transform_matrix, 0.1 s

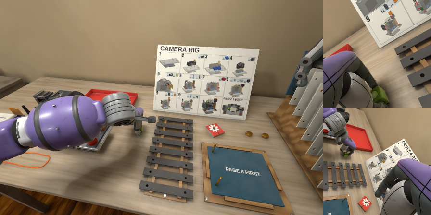R 388 -272 320, 0 0 -100, 76 64 0, 22, tips 15 21 124, 15 72 125, 6 43 74, -10 40 66. L 549 89 23, 0 0 -100, -100 2 0, 11, tips 15 -28 124, 15 -65 126, 7 -44 74, -10 -40 66. Base. Head 0 40. Camera 189 0 438, 77 0 -64, 0 -100 0
right matrix: -0.645 0.764 -0.001 0.388 0.764 0.645 -0.003 -0.272 -0.002 -0.003 -1.000 0.320; gripper: 0.022; thumb: 0.015 0.021 0.124; index: 0.015 0.072 0.125; middle: 0.006 0.043 0.074; ring: -0.010 0.040 0.066
left matrix: -0.022 -1.000 0.003 0.549 -1.000 0.022 -0.001 0.089 0.001 -0.003 -1.000 0.023; gripper: 0.011; thumb: 0.015 -0.028 0.124; index: 0.015 -0.065 0.126; middle: 0.007 -0.044 0.074; ring: -0.010 -0.040 0.066
base: 0.000 0.000 0.000
head: 0.000 0.698

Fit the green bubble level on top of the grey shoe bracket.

right index: 0.016 0.073 0.125
left gripper: 0.000; thumb: 0.016 -0.036 0.122; index: 0.017 -0.056 0.123; middle: 0.007 -0.044 0.072; ring: -0.010 -0.040 0.064
